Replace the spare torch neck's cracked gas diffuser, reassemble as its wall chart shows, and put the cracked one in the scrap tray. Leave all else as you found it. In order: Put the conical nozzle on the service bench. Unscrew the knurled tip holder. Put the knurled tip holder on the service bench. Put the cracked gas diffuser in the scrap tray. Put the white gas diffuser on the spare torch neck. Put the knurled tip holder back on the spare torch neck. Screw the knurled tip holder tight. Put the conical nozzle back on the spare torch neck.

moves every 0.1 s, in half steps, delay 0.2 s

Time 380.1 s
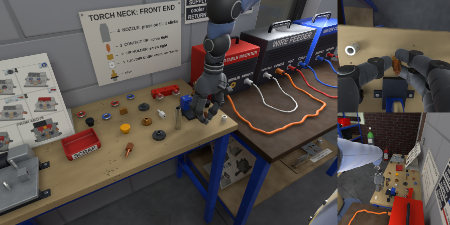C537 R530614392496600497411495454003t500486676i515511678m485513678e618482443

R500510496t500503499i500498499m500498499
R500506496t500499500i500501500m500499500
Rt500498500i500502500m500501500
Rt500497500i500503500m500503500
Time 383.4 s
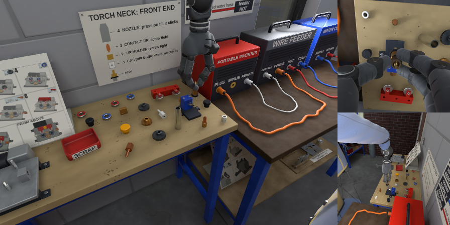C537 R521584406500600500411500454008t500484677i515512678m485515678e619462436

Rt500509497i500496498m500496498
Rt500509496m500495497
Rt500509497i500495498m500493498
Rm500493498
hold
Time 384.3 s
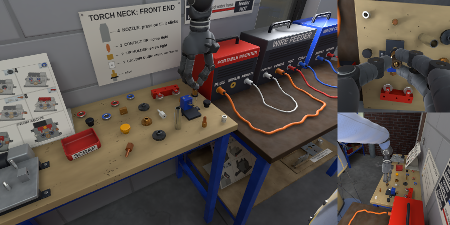C537 R521582406500600500411500454005t500486676i515511678m485515678e620461435

R448458478e455476483
R418480468e419484481
R403494461e401498482
R402498461e402502480
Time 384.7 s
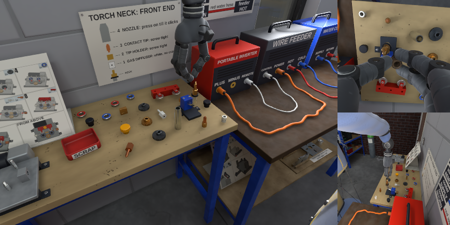C537 R511574402500600500411500454004t500486676i515511677m485515678e610455431

R404498460e405504477
R404498460e407508474
R404498460e406510471
R402500459e407510467
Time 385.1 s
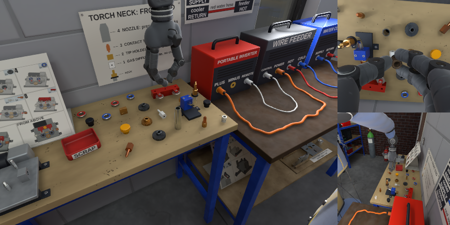C537 R489574394501600500411500454004t500486676i515511677m485515678e588455426

R402504461e407512463
R402508461
R403510461
R406514460
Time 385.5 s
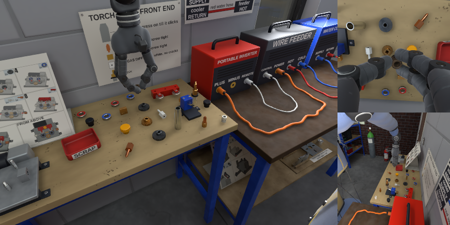C537 R467575386501600500411500454004t500486676i515511677m485515678e567457417

R408520461e412524452
R407526463i500497499m500492497e413526448
R407528463
R407532463
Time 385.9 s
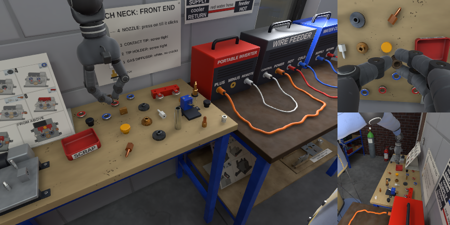C537 R446580378501600499411501454004t500486676i515511677m485515678e547462406

R411534465
R417532465e425538440
R439538474
R469546487
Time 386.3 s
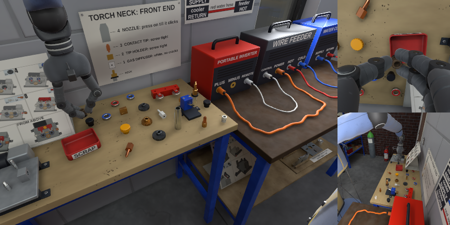C537 R427587370501600499411500454004t500487676i515511678m485515678e530470393

R491538496
hold
hold
R503496499
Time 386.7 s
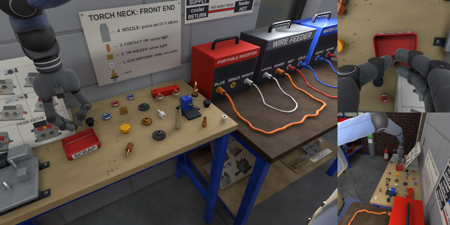C537 R422595368500600500411500454004t500487676i515511678m485515678e525476391

R501498498502500501500
hold
R501504498
R503524499
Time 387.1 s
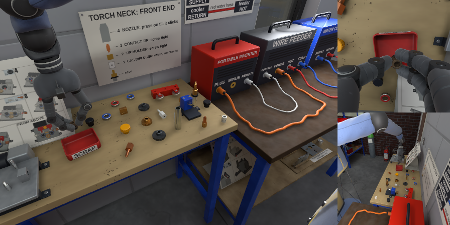C537 R422595368500600500411500454004t500487676i515511678m485515678e525476391

R503546499
R503562499e486542503
R501566498e487540501
R499554497e488538502
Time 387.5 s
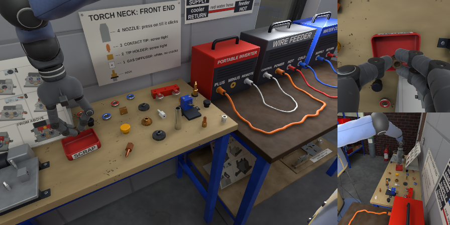C537 R422604369500600500411500454004t500487676i515511678m485515678e524482392

R501542498
R503526497
R503516497t500505498i500498500m500494498
R501506498t500501500i500499500m500498500
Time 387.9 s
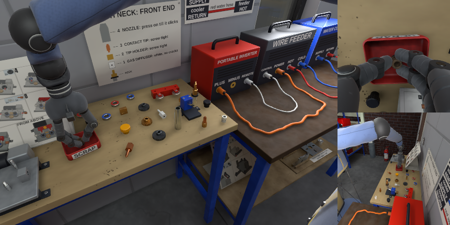C537 R422615368500600500411500454004t500487676i515511678m485515678e522488392

R501502498t500499500i500501500m500501500
Rt500498500i500502500m500503500
Rt500497500i500504500m500504500
Rt500496500i500507500m500505500
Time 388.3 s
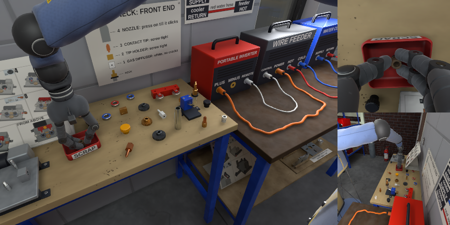C537 R423616368500600500411500454007t500484677i515511678m485517678e522489393

R501494498t500495500i500509500m500505500
R501486498i500506500m500502500
R501482498m500499500
hold
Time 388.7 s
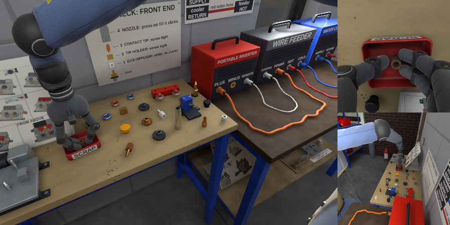C537 R422615368500600500411500454019t500479677i515520678m485522678e522488393

hold
hold
hold
hold
hold
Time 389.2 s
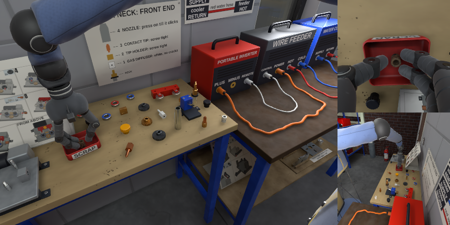C537 R422614368500600500411500454019t500479677i515520678m485520678e522487392

R503498499
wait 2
R501492498
R503470499
R507444499
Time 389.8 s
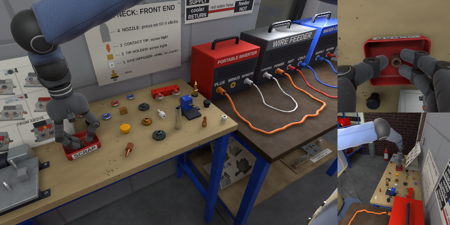C537 R423614368500600500411500454019t500479677i515520678m485520678e522487393

R526428500e524454510
R550428504t500496500i500503500m500504500e541448526
R578446505e559458546
R599468507m500503500e570470560
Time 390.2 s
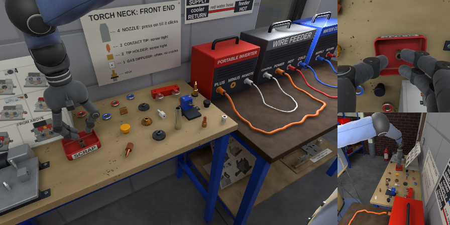C537 R428600369499600501411500454020t500478677i515521678m485520678e529477396

R609480509e576478562
R609482509e577480559
R610486507e578484557
R611484505e578484552
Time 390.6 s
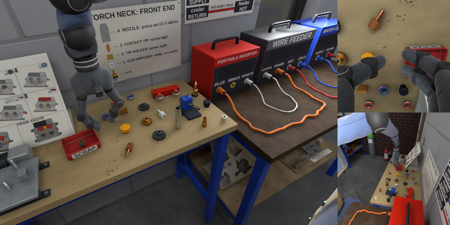C537 R451595371499600501411499454026t500475677i515523678m485523678e546470409

R608484506e580484547
R608484506e582486543
R609484509e582488541
R608484511e585490540
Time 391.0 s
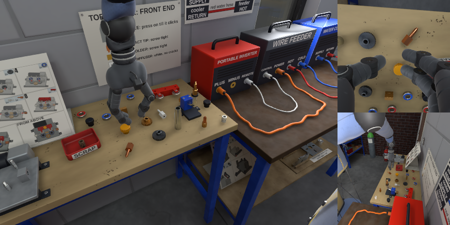C537 R475591373498600501411499454026t500475677i515523678m485523678e565466420

R607488513e588492537
R608492517e592496534
R607496523e596498534
R604498531e601504534
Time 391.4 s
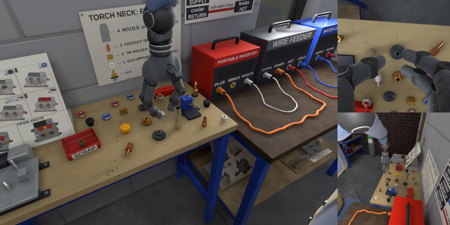C537 R498589377498600501411499454026t500475677i515523678m485523678e586463429

R602502536e604506531
R600508540e606510527
R600512542e607516523
R597514543499502497500e609520520
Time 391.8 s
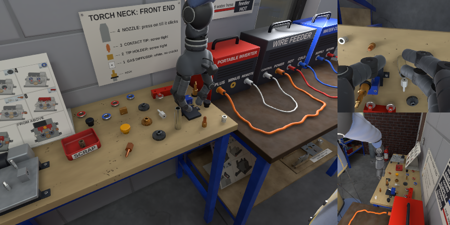C537 R521590385499600501411499454026t500475677i515523678m485523678e609463435

R596518545e610526518
R592524545e605532514
R574542536e579540514
R551556524e548546514
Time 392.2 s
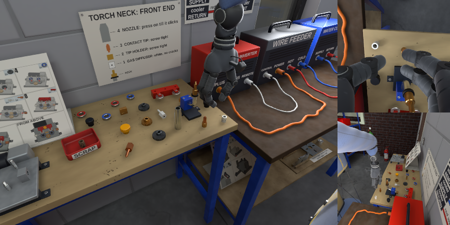C537 R542594395499600500411499454026t500475677i515523678m485523678e633468439

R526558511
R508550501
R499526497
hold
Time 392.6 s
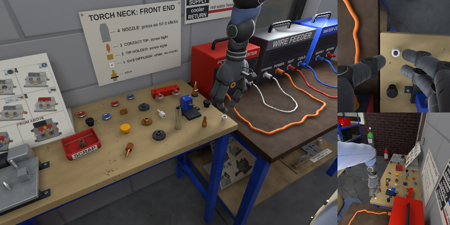C537 R550607399500600500411500454026t500475677i515523678m485523678e638477442

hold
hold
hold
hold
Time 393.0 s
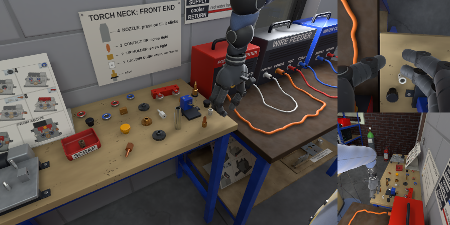C537 R550608399500600500411500454026t500475677i515523678m485523678e638478442

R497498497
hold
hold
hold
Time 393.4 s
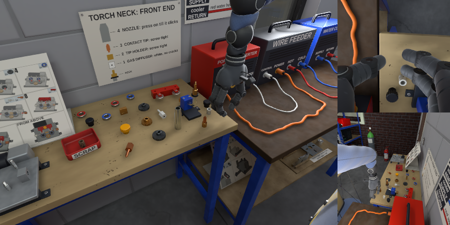C537 R549608399500600500411500454026t500475677i515523678m485523678e637478442

R495492502500470500500
R491488507500440500500e500490496
R487488510500430500500e496486494
R485492509500430500500
R485496509500430500500
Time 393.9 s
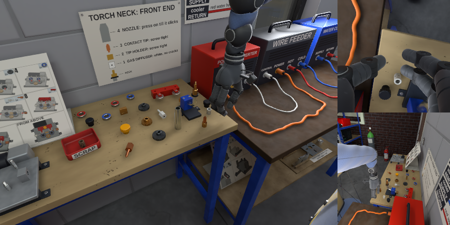C537 R548607400500600500428500431026t500475677i515523678m485523678e637476441

R485498511500430500500e492496499
R485498511500430500500
R485496511500430500500
R485496511500430500500e492496499
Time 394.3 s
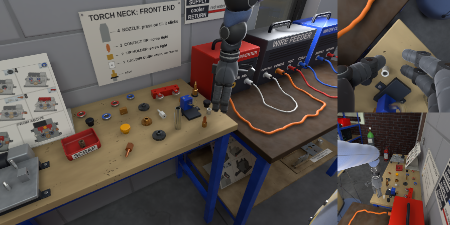C537 R545606403500600500474500403026t500475677i515523678m485523678e634474441

R485498511500430500500e490492498
R485498511502430501500e490494498
R485498509502432501500e492498499
R485498511500440500500e494498500
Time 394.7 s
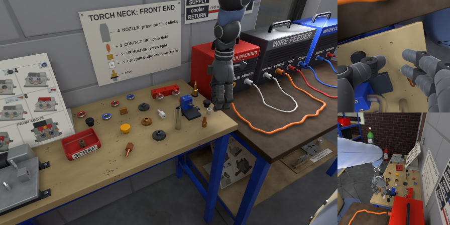C537 R541606406500600500527500404026t500475677i515523678m485523678e631472440

R484500513500452500500e491500501
R479504515500472500500e488506503
R478508517e486508503
R485504511e492510503
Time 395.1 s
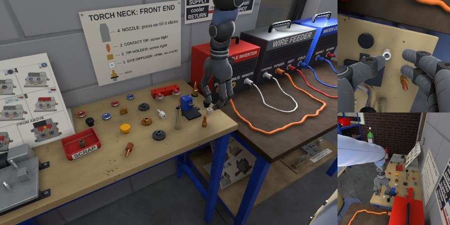C537 R538607409500600500563500423026t500475677i515523678m485523678e628472440

R495498502502500501500e503506503
Re506504502
hold
R499500497t500501500m500499500
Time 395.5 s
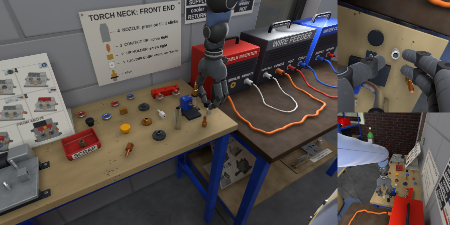C537 R535608412500600500565500424026t500475677i515523678m485523678e627472440

R501516498t500504499i500498500m500497499
R503530499t500504500i500497500m500496500
R503534499t500505500i500495500m500495500
R501528498t500504500m500496500
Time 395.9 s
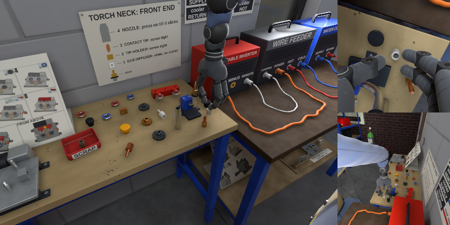C537 R535610412500600500565500424023t500477676i515522678m485522678e626475441

R502520496t500505500i500495500m500495500
R500512496t500505500i500495500m500495500
Rt500505500i500495500m500495500e502502501
R499498497t500499500i500495500m500498500
